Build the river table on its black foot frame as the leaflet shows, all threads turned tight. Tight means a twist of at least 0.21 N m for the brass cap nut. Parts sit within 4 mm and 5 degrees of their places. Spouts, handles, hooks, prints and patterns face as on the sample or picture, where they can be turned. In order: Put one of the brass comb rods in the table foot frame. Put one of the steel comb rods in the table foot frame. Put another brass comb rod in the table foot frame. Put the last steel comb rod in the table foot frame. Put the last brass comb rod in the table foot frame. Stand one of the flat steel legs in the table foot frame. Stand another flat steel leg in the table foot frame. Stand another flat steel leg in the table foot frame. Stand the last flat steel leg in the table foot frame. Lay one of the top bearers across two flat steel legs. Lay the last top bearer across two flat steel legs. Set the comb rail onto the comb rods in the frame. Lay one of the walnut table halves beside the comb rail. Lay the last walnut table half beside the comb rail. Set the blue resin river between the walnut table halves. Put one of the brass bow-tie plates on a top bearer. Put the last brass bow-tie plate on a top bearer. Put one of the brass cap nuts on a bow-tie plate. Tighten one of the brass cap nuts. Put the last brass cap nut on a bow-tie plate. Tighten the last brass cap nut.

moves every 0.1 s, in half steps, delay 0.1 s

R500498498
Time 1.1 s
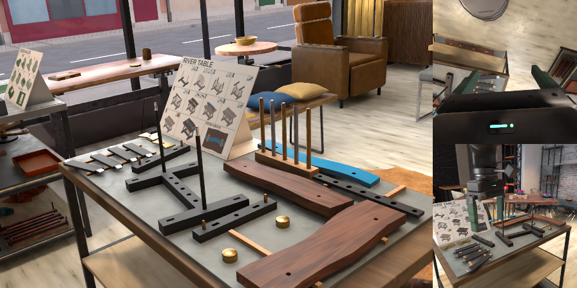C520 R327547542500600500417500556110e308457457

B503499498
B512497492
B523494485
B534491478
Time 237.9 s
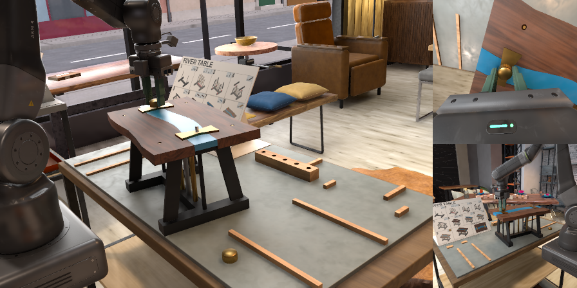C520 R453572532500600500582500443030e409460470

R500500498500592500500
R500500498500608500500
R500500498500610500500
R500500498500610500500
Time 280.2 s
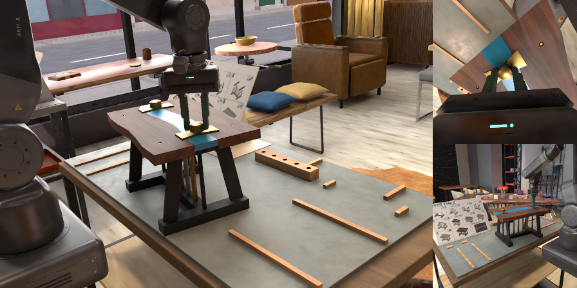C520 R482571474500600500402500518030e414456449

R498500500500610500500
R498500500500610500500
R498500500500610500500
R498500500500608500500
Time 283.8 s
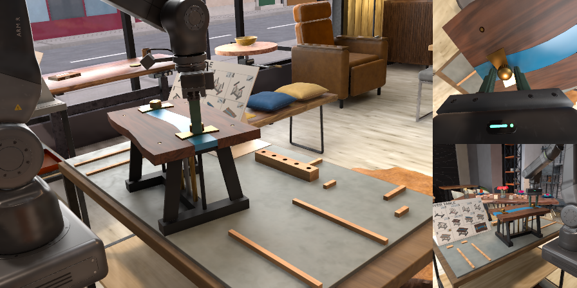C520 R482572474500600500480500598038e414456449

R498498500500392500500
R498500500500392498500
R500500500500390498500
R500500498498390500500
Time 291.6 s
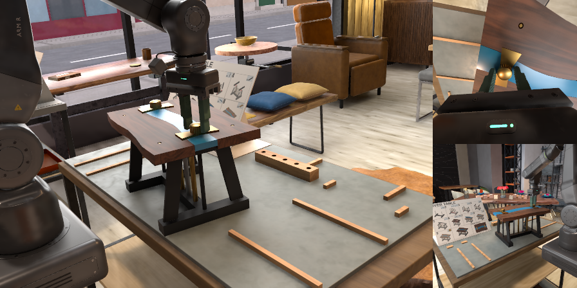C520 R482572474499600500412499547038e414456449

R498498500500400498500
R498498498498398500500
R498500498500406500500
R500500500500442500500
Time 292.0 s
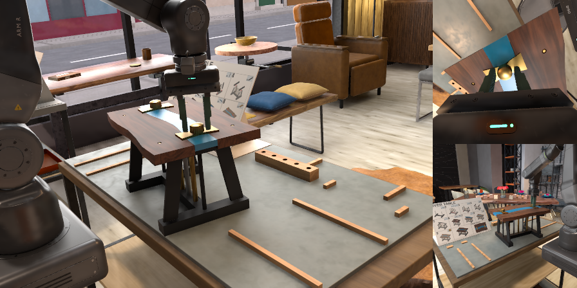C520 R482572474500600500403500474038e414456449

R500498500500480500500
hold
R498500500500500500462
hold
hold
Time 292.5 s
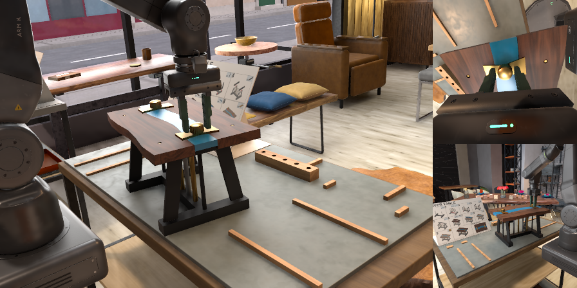C520 R482572474500600500406500465038e414456449

hold
hold
hold
R500500498500544500500
R500500498500586500500
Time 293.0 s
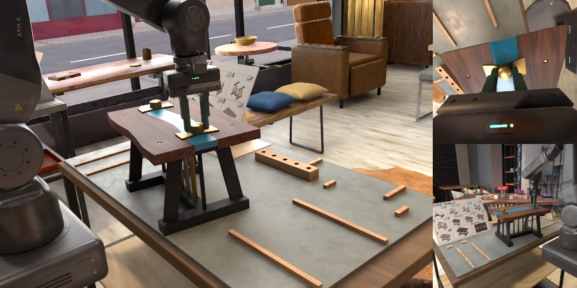C520 R482572474500600500406500465030e414456449

R500500498500598500500
R498500498500600500500
R498500498500600500500
R498498498500600500500
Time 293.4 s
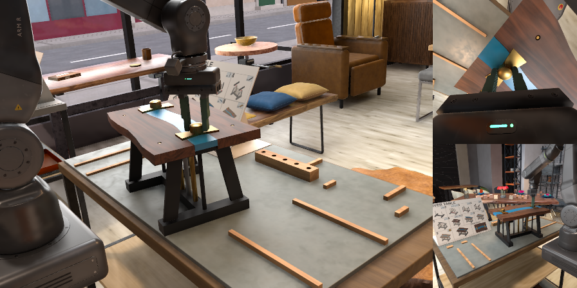C520 R483572474500600500410500543030e414456449

R498498498500600500500
R498498498500600500500
R498498498500600500500
R498498500500600500500
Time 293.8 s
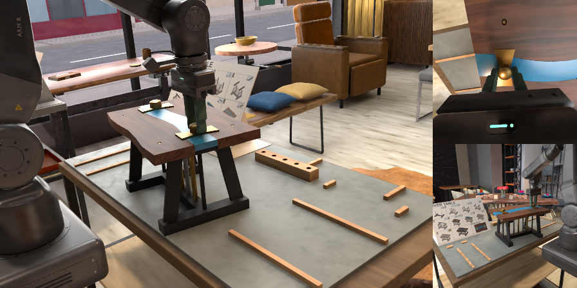C520 R483572474500600500464500593030e414456449

R498498500500600500500
R498498500500600500500
R498498500500600500500
R498498500500600500500
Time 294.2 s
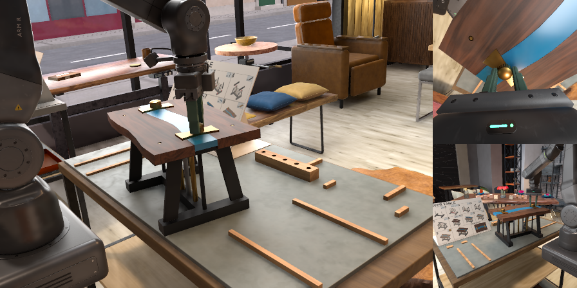C520 R483572474500600500530500596030e414456449

R498498500500602500500
R498498500500602500500
R498498500500602500500
R498498500500604500500
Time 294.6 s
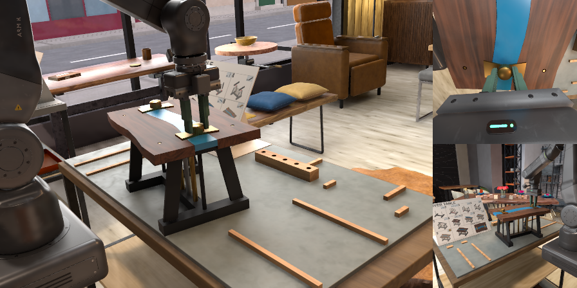C520 R482572474500600500591500541029e414456449

R498498500500604500500
R498498500500596500500
R498498500500562500500
hold
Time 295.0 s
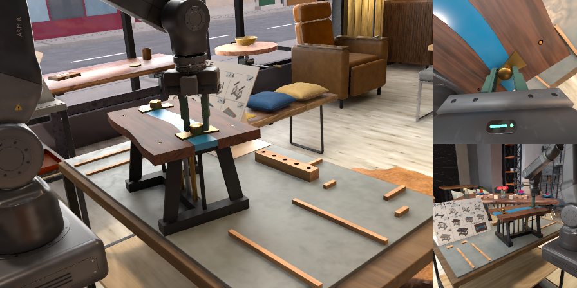C520 R482572474500600500597500478031e414456449

hold
hold
R498500498500524500500
R498500498500544500500
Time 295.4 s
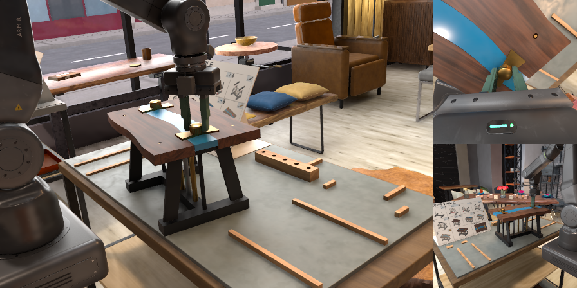C520 R482572474500600500594500466030e414456449

R498498500500532500500
R498498500500512500500
hold
hold
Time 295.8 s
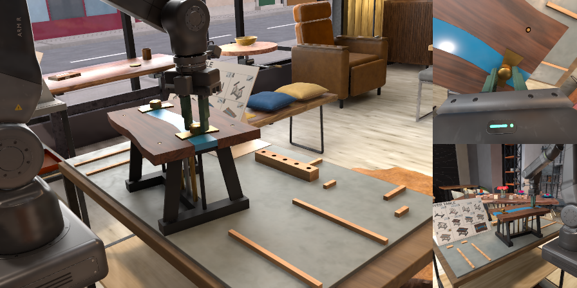C520 R482572474500600500586500450029e414456449

R498498500500526500500
R498498500500544500500
R498500498500534500500
R498500498
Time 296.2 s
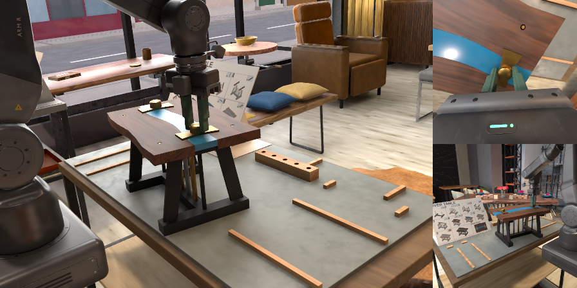C520 R483572474500600500578500437030e414456449

hold
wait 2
R498500500500502500510
hold
hold
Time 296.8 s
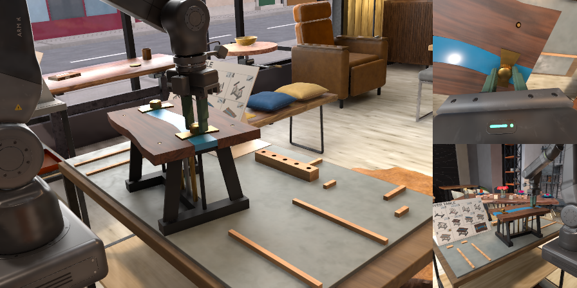C520 R482572474500600500574500433031e414456449

hold
hold
hold
R500486500
R500470498500500500540
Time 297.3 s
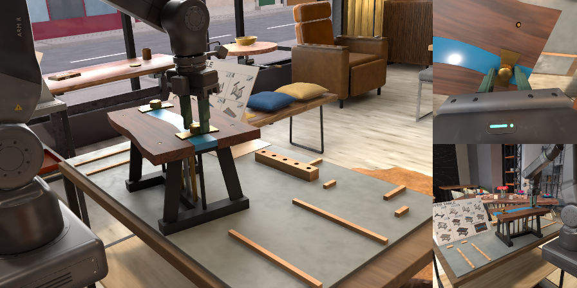C520 R482572474500600500574500432040e414456449

R498452498
R493438497
R484434490
R477436481
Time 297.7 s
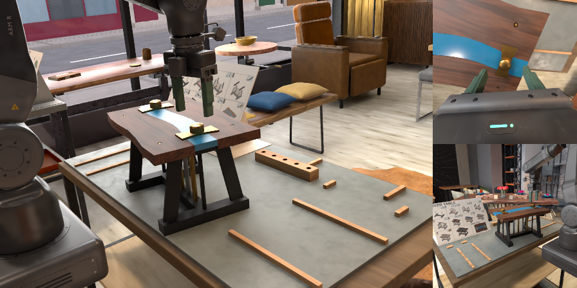C520 R481559473500600500574500432080e406455444

R468450475
R463464473
R470472478
R484478486
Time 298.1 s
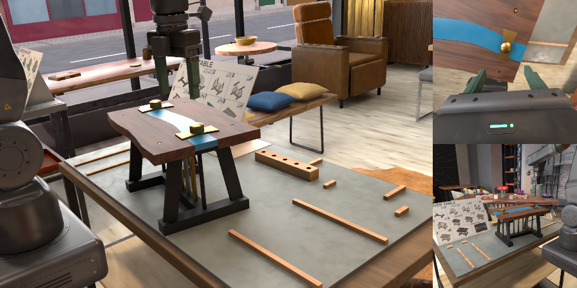C520 R474550468500600500574500432080e396454437

R493488495
hold
hold
hold
hold
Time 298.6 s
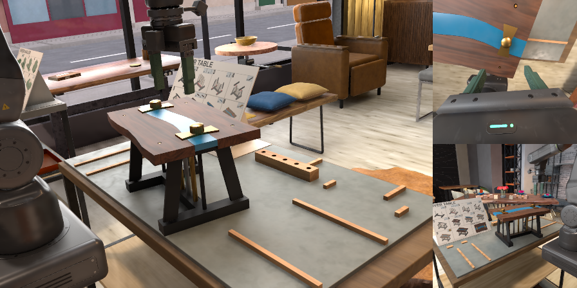C520 R473548468500600500574500432080e394454436

hold
R500502500
hold
hold
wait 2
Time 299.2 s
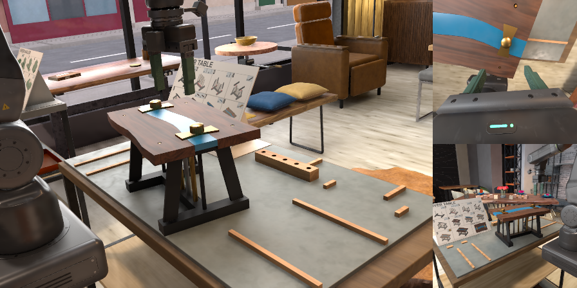C520 R473549468500600500574500432080e395454436

hold
hold
hold
hold
